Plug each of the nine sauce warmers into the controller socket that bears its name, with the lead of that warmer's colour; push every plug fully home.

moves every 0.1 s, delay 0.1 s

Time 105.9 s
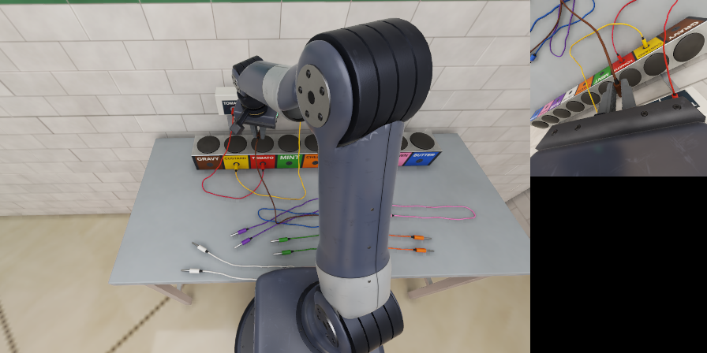C555 R495630389503598522401500512012e521533307 E500555

R492516542501484500500
R497515529501493501500
R500510515
hold
hold
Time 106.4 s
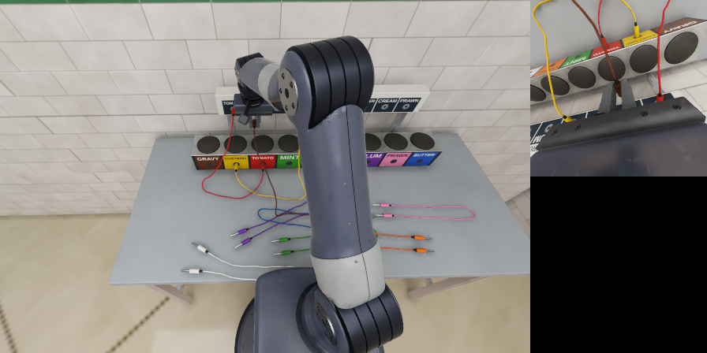C555 R492637402499597523400500497012e518540317 E500555

hold
hold
R501502506
R502505513
R503505516
R502504515501501500500
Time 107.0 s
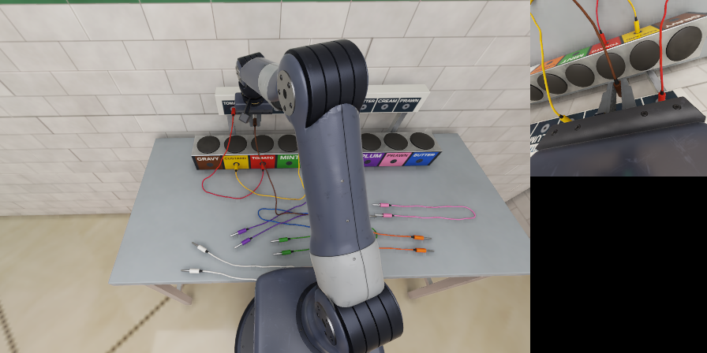C555 R493638407499597522400500497012e518544321 E500555

R501501513
R501500511
R501499510
R500499511
R500498512501500500500
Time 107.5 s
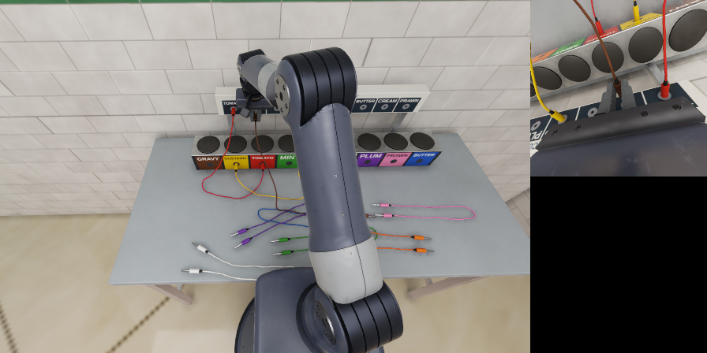C555 R493639413500597523400500498012e517547325 E500555

R501499512
R501499513502500500500
R501499515503500500500
R501498516503500500500
R501498517504500500500
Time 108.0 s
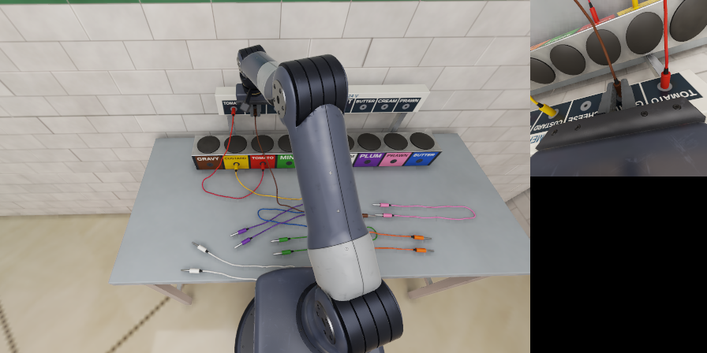C555 R492639421500597525400501498012e517553331 E500555

R501498512
hold
hold
R501498506
R501498502503500501516
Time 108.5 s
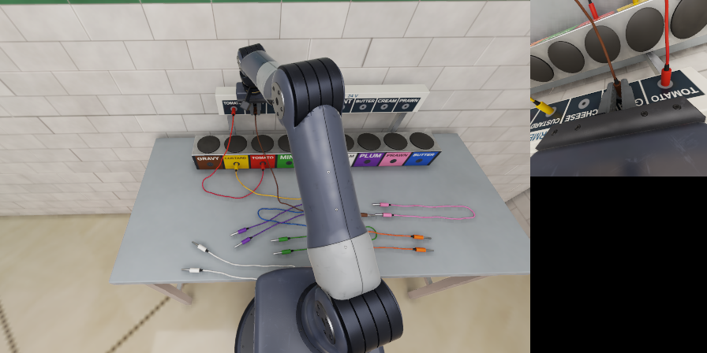C555 R492639422500597525400501498012e516554332 E500555

hold
R501500499
R501499498
R501496497
R501486493
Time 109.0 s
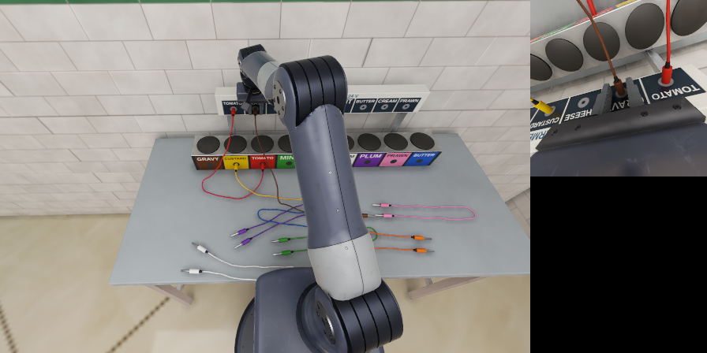C555 R492639421500596527400500498028e517552330 E500555

R501477486
R501478469
R504485453500502500500
R516492446500508500500
R529500446499515500500
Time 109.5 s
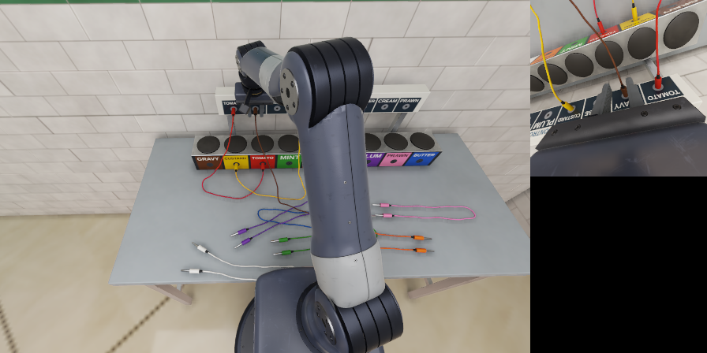C555 R494630406500596528400500500028e519541319 E500555

R543506452497522500500
R552510459497527501500
R556512464497530501500
R557512465497530501500
R556512465497530501500
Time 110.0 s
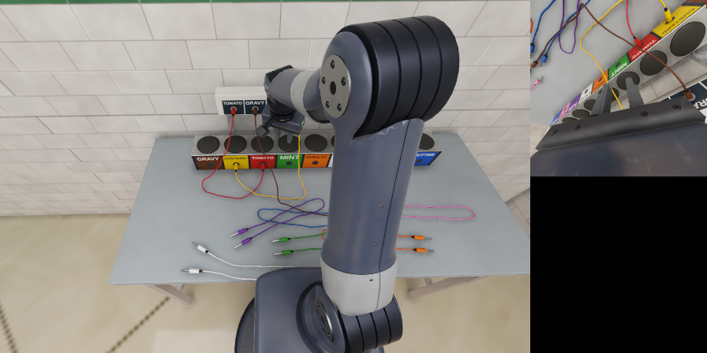C555 R519635383510597521411500545028e528530303 E500555

R556512464497530502500
R556512464497530502500
R555513464498530502500
R554516465498531501500
R553519466499531501500
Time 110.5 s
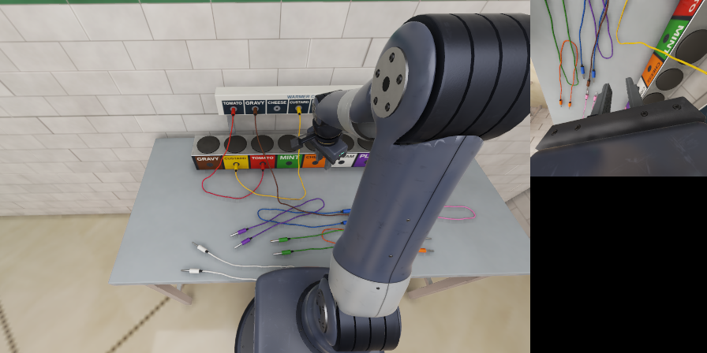C555 R548642363515598510449499586028e538526297 E500555

R550524467499530501500
R546527470499528501500
R536525477500523500500
R524519485500516499500
R511510493500508499500
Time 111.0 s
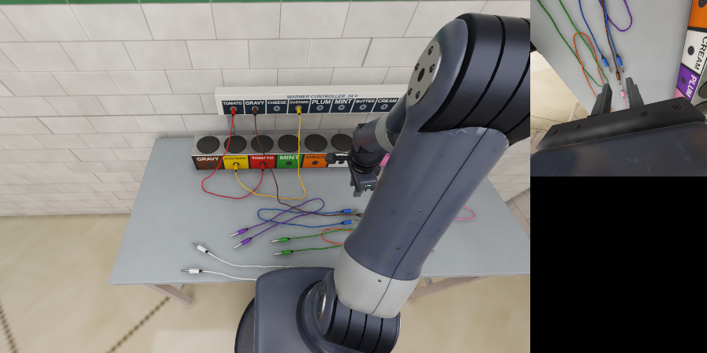C555 R571655348515599501497499600028e548527299 E500555

R504503498
hold
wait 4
R499500500
hold
hold
